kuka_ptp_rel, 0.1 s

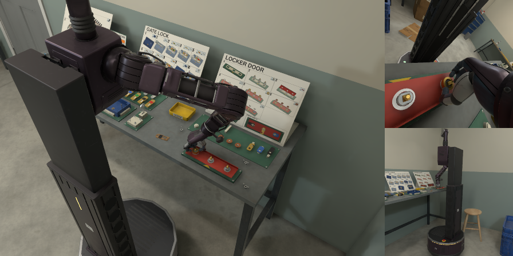R joints 61 54 -117 89 119 -47 -120, 290 -227 825, 0 1 -100, -65 76 0, 17, tips 14 19 91, 14 60 91, 5 37 62, -8 33 53, -18 33 49. Torso joints 808. Base. Camera -445 -742 1803, 59 43 -68, 59 -81 0

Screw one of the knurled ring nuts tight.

PTP_REL {A1 1.15, A2 -3.08, A3 -1.53, A4 0.21, A5 -4.83, A6 -4.29, A7 -4.53}
GRIP(16.5)
